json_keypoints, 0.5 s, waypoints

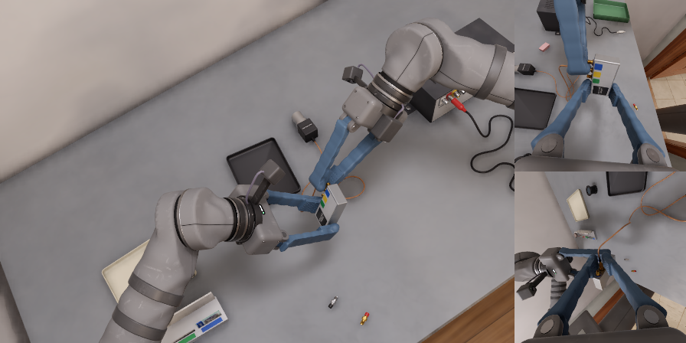R 531 -18 175, -20 75 -63, 0 -65 -76, 8. L 490 8 139, 0 -75 -66, -100 0 0, 37. Camera 113 148 967, 52 -8 -85, -37 -92 -14
{"right": {"points": [555.8, -107.7, 250.7, 531.5, -9.1, 185.2, 531.4, -27.2, 164.0]}, "left": {"points": [489.9, 98.8, 218.2, 461.8, 8.5, 139.2, 518.4, 8.5, 139.2]}}

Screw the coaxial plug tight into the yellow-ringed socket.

{"right": {"points": [556.1, -86.9, 269.5, 531.8, -6.5, 182.9, 531.6, -26.4, 168.0]}, "left": {"points": [489.9, 85.1, 242.8, 469.8, 14.2, 146.0, 510.0, 13.9, 146.2]}}
